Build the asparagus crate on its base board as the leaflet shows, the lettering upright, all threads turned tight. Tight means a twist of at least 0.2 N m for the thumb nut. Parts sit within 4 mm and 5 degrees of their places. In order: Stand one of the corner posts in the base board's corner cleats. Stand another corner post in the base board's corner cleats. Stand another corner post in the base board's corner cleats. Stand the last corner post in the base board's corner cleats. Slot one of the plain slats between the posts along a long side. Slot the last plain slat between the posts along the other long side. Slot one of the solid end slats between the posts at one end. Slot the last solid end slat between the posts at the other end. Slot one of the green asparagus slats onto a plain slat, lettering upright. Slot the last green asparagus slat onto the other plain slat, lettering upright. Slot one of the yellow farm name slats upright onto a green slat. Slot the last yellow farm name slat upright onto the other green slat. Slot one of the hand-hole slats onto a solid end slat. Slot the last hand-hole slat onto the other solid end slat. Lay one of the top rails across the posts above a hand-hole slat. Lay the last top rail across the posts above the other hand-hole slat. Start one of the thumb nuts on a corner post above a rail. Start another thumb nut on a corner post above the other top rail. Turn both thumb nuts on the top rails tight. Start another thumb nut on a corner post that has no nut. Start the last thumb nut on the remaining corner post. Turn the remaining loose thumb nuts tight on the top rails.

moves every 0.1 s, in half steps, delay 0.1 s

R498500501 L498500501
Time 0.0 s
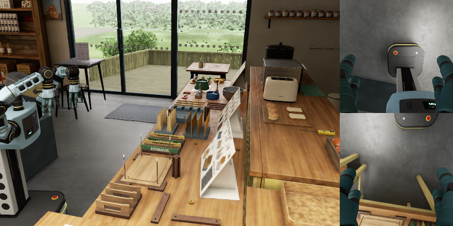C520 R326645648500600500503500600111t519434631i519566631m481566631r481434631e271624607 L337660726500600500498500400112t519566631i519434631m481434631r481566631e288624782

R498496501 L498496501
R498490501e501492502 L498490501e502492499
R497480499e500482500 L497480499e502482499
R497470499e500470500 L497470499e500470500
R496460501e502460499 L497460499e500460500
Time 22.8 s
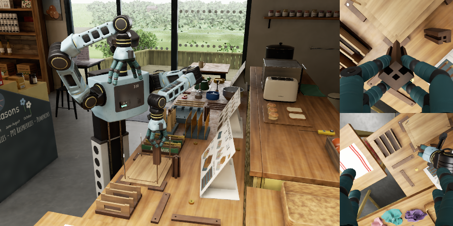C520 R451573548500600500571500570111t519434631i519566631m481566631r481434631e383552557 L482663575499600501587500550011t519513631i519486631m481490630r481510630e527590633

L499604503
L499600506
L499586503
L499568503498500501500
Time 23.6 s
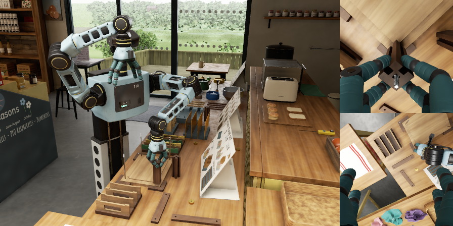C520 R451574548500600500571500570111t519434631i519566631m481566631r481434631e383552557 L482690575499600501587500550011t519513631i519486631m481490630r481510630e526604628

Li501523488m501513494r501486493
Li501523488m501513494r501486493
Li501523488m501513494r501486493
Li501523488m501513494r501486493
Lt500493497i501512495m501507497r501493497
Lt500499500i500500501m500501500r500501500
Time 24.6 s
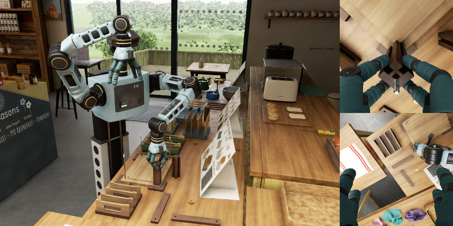C520 R451574548500600500571500570111t519434631i519566631m481566631r481434631e383552557 L482692575499600501587501550016t519516631i519483632m481487631r481513631e526604628

Lt500508500i500493499m500489500r500510500
Lt500502500i500499500m500496500r500504500
L499490503
L499470503
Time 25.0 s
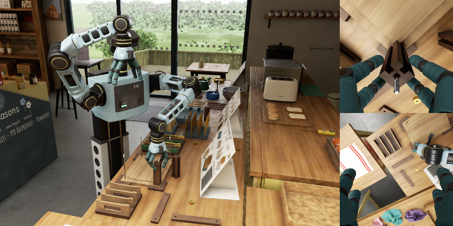C520 R451574548500600500571500570111t519434631i519566631m481566631r481434631e383552557 L482692575499600501587501550035t519526631i519474631m481475631r481524631e526604628

L502440503
L506408506e507446517
L520392515t500501500i500498500m500498500r500502500e519438535
L545388530
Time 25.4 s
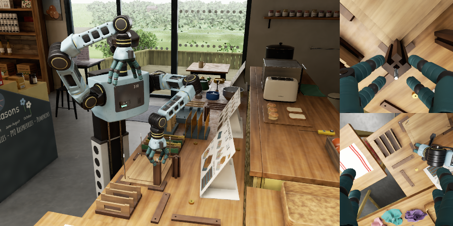C520 R451574548500600501571500570111t519434631i519566631m481566631r481434631e383552557 L482684575499600501586501550033t519525631i519476631m481476631r481524631e527600630

L573410547
L599444564
L612476576
L618494585
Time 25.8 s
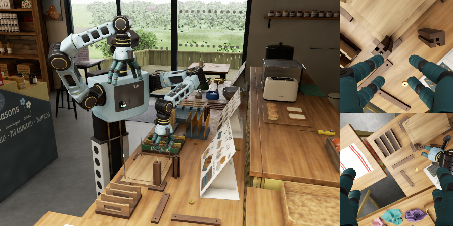C520 R451574548500600501571499570111t519434631i519566631m481566631r481434631e383552557 L492669581499600500587501550035t519526631i519474631m481474631r481526631e534591641

L618500592
L614502597
L608504603
L602504607
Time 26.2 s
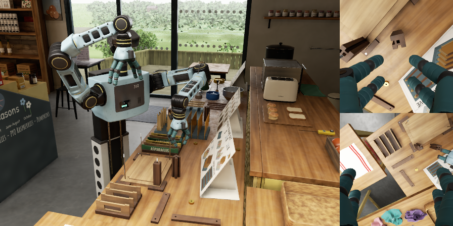C520 R451574548500600501571500570111t519434631i519566631m481566631r481434631e383552557 L511668594498600500587501550036t519526631i519474631m481474631r481526631e542592661

L596506614e505516636
L591506620501500497500
L585506621
L578504626
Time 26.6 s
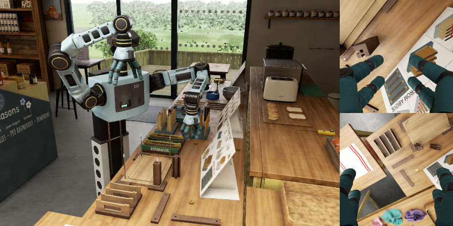C520 R451573548500600501571500570111t519434631i519566631m481566631r481434631e383552557 L528669612498600500587502550036t519526631i519474631m481474631r481526631e544595684

L571504630
L566506634
L559506637
L553506638
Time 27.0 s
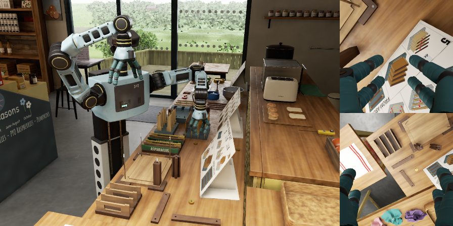C520 R451573549500600501571500570111t519434631i519566631m481566631r481434631e383552557 L540669632499600499587502550036t519526631i519474631m481474631r481526631e538603708

L546504640
L543504642e401570593
L538506646e397572577
L531506646
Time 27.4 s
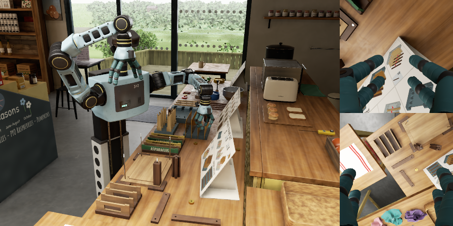C520 R451573549500600500571500570111t519434631i519566631m481566631r481434631e383552557 L549670654499600499587502550036t519526631i519474631m481474631r481526631e524614727

L525506645
L520506641
L515504625e418528532
L510502600e437522521
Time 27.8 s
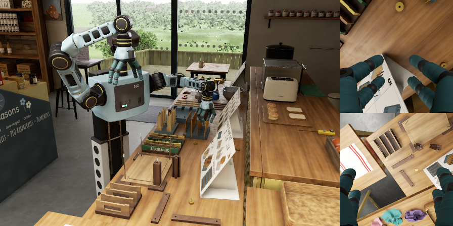C520 R451573549500600500571500570111t519434631i519566631m481566631r481434631e383552557 L554671677499600498587502550036t519526631i519474631m481474631r481526631e507624737

L504502567503500498500
hold
L498500516
hold
